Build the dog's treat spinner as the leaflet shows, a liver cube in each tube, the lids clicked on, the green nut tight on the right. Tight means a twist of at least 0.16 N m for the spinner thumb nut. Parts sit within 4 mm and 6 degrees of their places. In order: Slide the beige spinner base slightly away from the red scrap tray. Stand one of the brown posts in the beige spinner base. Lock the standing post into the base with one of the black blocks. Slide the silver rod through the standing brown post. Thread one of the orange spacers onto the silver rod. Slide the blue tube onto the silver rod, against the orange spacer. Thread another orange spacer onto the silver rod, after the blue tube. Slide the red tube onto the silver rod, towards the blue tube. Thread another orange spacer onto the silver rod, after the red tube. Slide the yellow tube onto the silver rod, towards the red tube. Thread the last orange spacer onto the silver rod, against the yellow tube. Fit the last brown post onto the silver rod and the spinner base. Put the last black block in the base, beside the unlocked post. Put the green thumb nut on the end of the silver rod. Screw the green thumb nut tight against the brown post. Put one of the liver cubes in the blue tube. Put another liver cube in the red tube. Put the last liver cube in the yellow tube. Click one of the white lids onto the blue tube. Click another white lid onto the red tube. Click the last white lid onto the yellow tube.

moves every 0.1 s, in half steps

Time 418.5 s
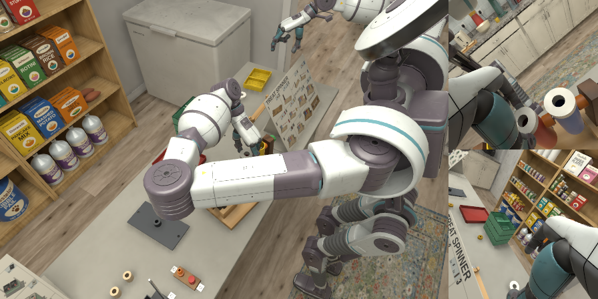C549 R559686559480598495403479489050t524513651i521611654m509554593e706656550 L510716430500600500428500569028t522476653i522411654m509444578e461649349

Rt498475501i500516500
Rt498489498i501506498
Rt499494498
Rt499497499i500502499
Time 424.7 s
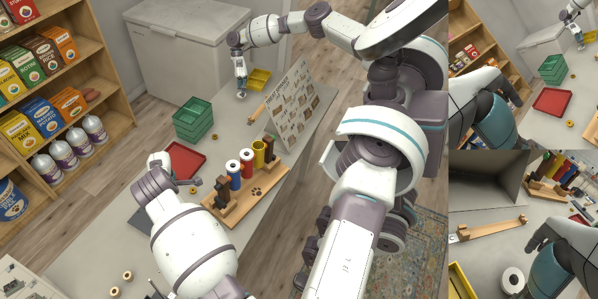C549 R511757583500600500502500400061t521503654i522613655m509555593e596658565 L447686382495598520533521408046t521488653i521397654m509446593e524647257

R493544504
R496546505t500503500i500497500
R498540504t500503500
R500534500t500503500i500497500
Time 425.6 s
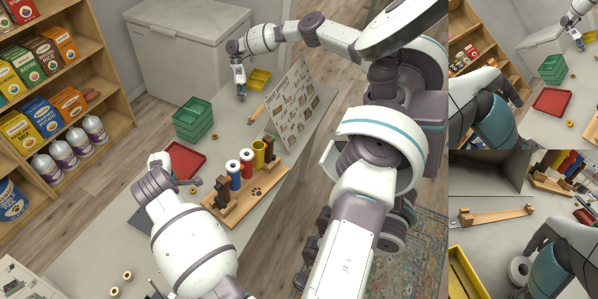C549 R510769584500600500502500400047t522512654i522603655m509555593e590666562 L447687382495598520532521408046t521488653i521397654m509446593e524647257

Rt500503500i500496500
Rt500504500i500496500
Rt500504500i500496500
Rt500504500i500496500
Rt500504500i500495500
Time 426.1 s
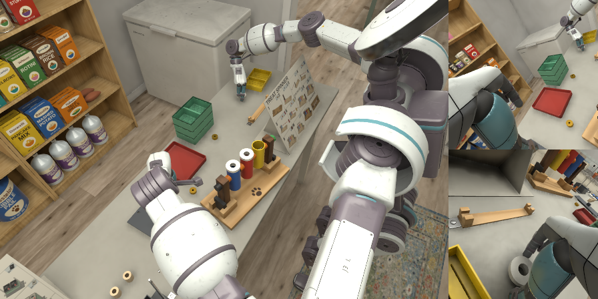C549 R510769584500600500502500400040t522516654i522599655m509555593e590666562 L447687382495598520532521408046t521488653i521397654m509446593e524647257

Rt500504500i500495500
Rt500504500i500495500
Rt500504500i500494500
Rt499504500i500494500
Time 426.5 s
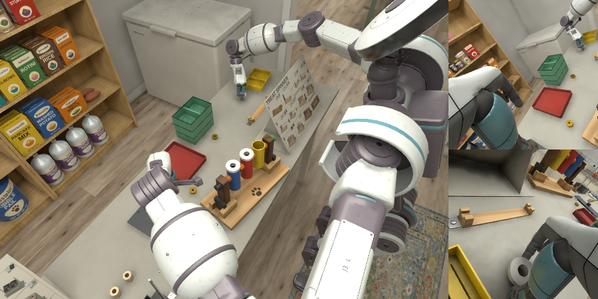C549 R510769584500600500502500400033t522520654i522593655m509555593e590666562 L447687382495598520532521408046t521488653i521397654m509446593e524647257

Rt500504500i501494500
Rt500500499i500498500
R500494500t501508498i501491498m500500498
R501468497t502516497i502484496m500499496
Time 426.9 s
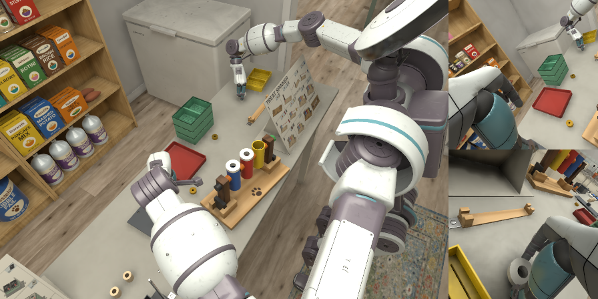C549 R510768584500600500502500400030t521521653i522589655m509555593e591666562 L447687382495598520532521408046t521488653i521397654m509446593e524647257

R499440491t502522496i503479494
R500420469496498498500i503480495m500500496e525442517
R500420441495494496500t502523496m500500496e527444516
R501428419494492494500m500500496e526450514
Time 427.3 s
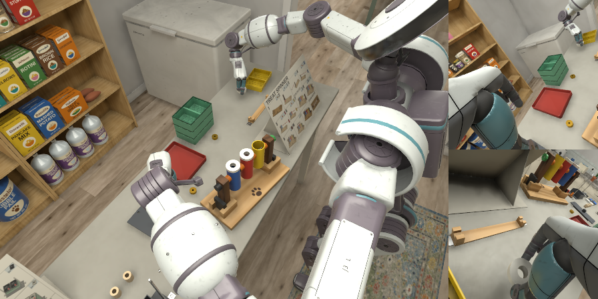C549 R510754578501600499504499400028t521522653i523587654m509554588e596656565 L447686382495598520532521408046t521488653i521397654m509446593e524647257

R499440406493492493500m500500496e520458509
R501450400493492493500
R501454397493490493500m500500496
R505458395493490493500
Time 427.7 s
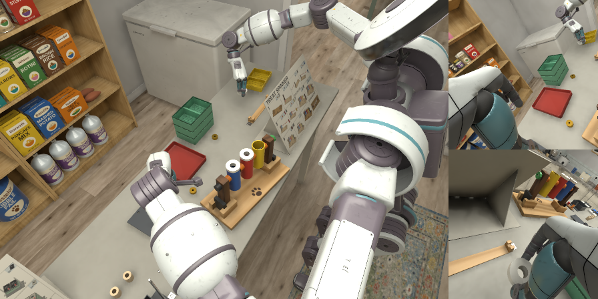C549 R510744560505600497509496400028t521523653i523587654m509554584e600648567 L447687382495598520532521408046t521488653i521397654m509446593e524647257

R504458394492490495500m500500496
R504458394495490496500
R504460394495490496500e496472498
R505462392495490496500t503522496m500502499
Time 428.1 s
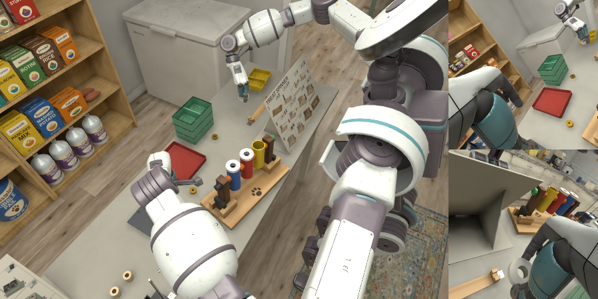C549 R512735536509599495517493402028t521523653i523587654m509554580e600642567 L447686382495598520532521408046t521488653i521397654m509446593e524647257

R505462392496490498500
R507462391499490498500
R507460391499490498500
R507462391497490499500
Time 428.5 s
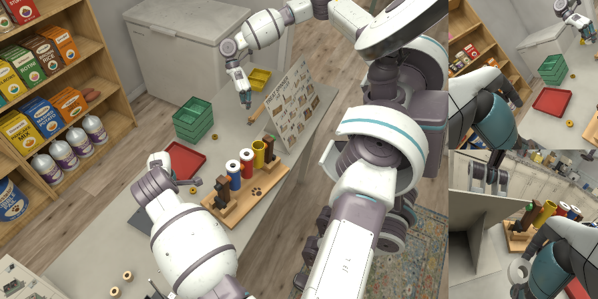C549 R514727514511599496524493403029t521522653i523587654m509556579e598637566 L447687382495598520532521408046t521488653i521397654m509446593e524647257

R507462391498490501500e474474488
R508462393498492501500e473470487
R510460392501492502500
R510462392499490503500
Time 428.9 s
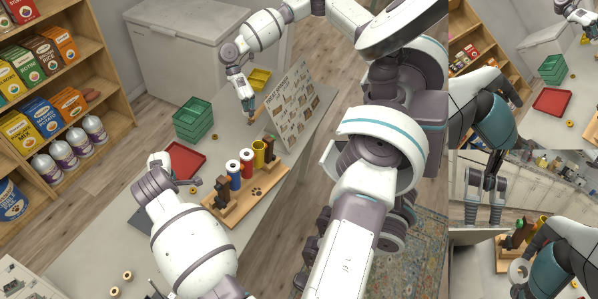C549 R516719493510599497530494405029t521522653i523587654m509556579e593631563 L447687382495598520532521408046t521488653i521397654m509446593e524647257

R511462391500490504500
R511464391500490504500
R511462391499490506500
R511464391500490507500e458468475
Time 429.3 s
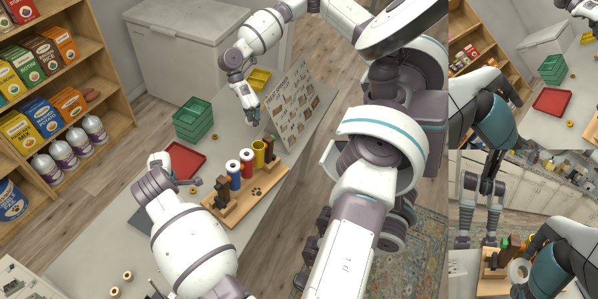C549 R518711470507600499537496407029t521522653i523587654m509556579e584626559 L447687382495598520532521408046t521488653i521397654m509446593e524647257

R514468392500492507500e455464470
R513474390500492507500
R514484394498492508500
R510508423500494507500
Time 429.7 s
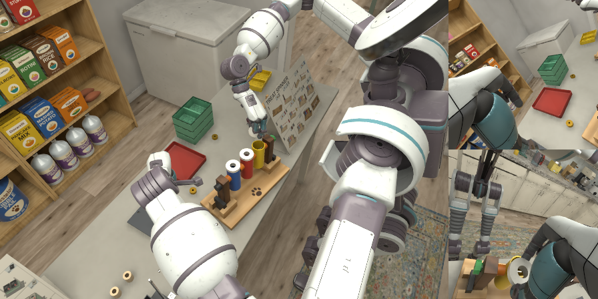C549 R521706448502600501543500410029t521522653i523587654m509556579e574619552 L447686382495598520532521408046t521488653i521397654m509446593e524647257

R507528458
R502526485498498501500
R501512497
hold
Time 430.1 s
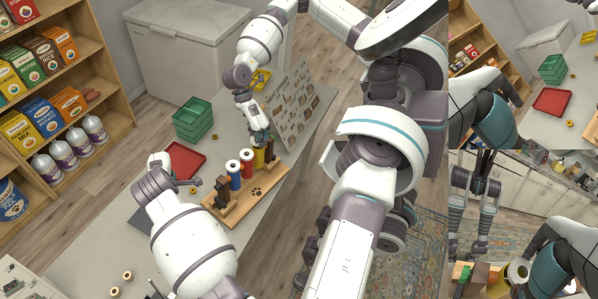C549 R522710443501600501544501410029t521522653i523587654m509556579e569621549 L447687382495598520532521408046t521488653i521397654m509446593e524647257

R500500500498500501500
R501502497
R505512497501500502500
R510524496504500502500
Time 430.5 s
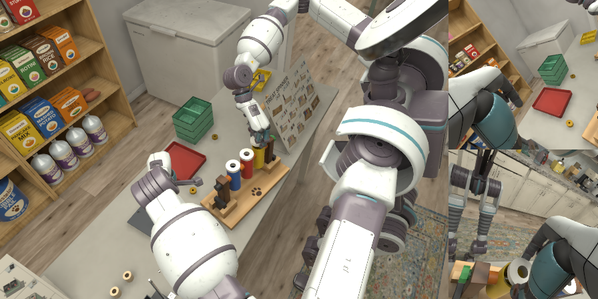C549 R522711443500600500544500410029t521522653i523587654m509556579e570621549 L447686382495598520532521408046t521488653i521397654m509446593e524647257

R508526497
R503520498
hold
R500504500
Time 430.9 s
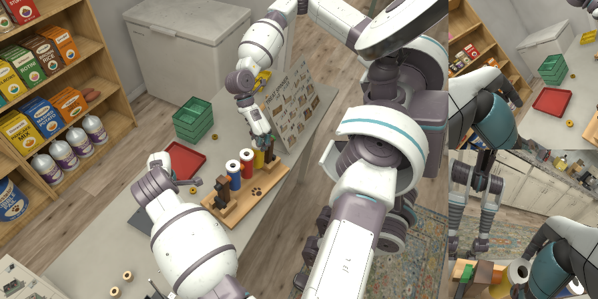C549 R523715442499600502544502410029t522522653i523587654m509556579e569622549 L447687382495598520532521408046t521488653i521397654m509446593e524647257

hold
hold
hold
Rt504523496
R500502500
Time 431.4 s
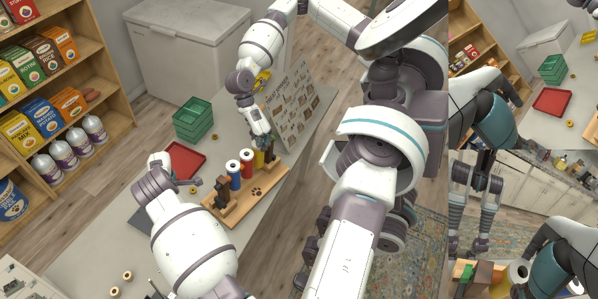C549 R523715442499600502544502410029t522522653i523587654m509556579e569622549 L447687382495598520532521408046t521488653i521397654m509446593e524647257

R500506500
R500512500
R501514502
R501516502
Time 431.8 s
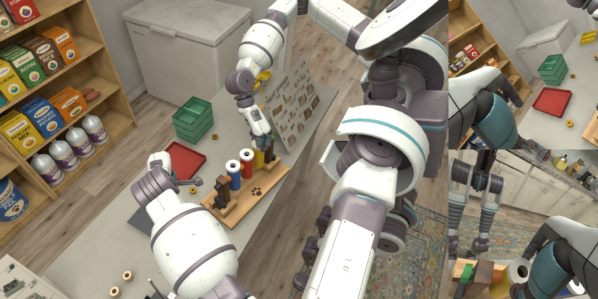C549 R523716442499600502544502410029t523523653i523587654m509556579e568622549 L447686382495598520532521408046t521488653i521397654m509446593e524647257

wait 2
R498510501t500516497i502485497
Rt500506499i501495499
R500506500t500499500i500501500
R500504500
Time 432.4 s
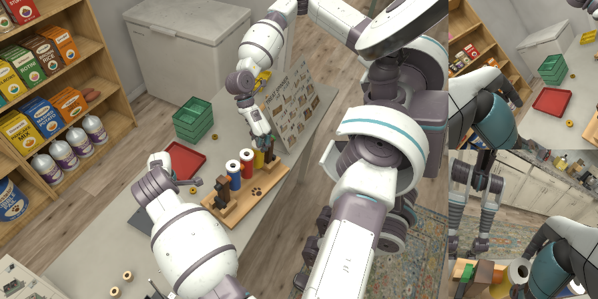C549 R523716442499600502544502410030t522521653i523588654m509556579e568623549 L447687382495598520532521408046t521488653i521397654m509446593e524647257

R500502500
R500498500t500499500i500501500
R500494500t500497500i499503500
R500490500t500494500i499509500m500499504
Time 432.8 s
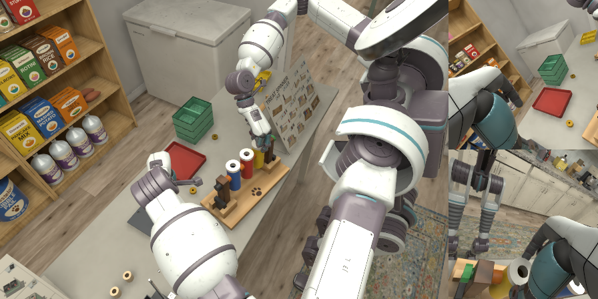C549 R523715442499600502544502410034t522519653i522591654m509556579e569622549 L447686382495598520532521408046t521488653i521397654m509446593e524647257

R500474500t499491500i499512500m500500507
R499458503t500493500i500511500m500500507
R503440512500504500500t499497500i500506500m500500507
R508430528500512500500m500499506
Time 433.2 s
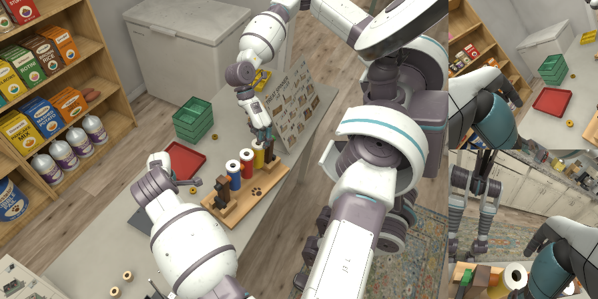C549 R523708443499600502543502410047t522512653i522603654m509556587e572618550 L447687382495598520532521408046t521488653i521397654m509446593e524647257

R516434559498524501500m500499506
R523448585497534499500t500501500
R528464603496542498500e632484556
R528474608499546498500
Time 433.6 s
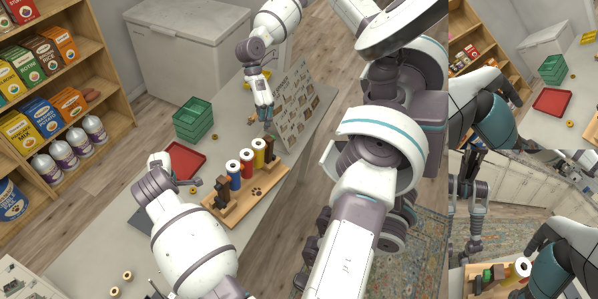C549 R528696461499600500518500402046t521512653i522603654m509555593e593613560 L447687382495598521532521408046t521488653i521397654m509446593e524647257

R528480608497548499500
R530484607497548499500
R529488609497548499500
R531490608498548501500
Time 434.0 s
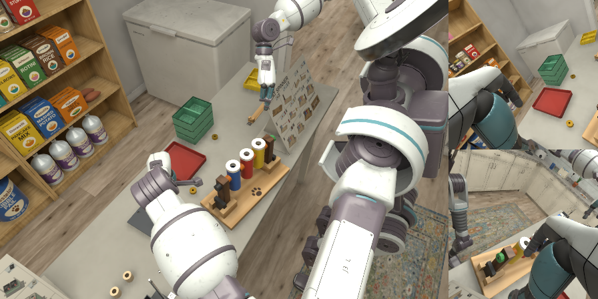C549 R534693483499600498484498401046t521513653i522603654m509555593e624615568 L447687382495598521532521408046t521488653i521397654m509446593e524647257

R532492610498550501500e642526512
R532492607497550502500e639530502
R532490607497552502500e638536493
R535494608497552502500e635546488 Le498506504
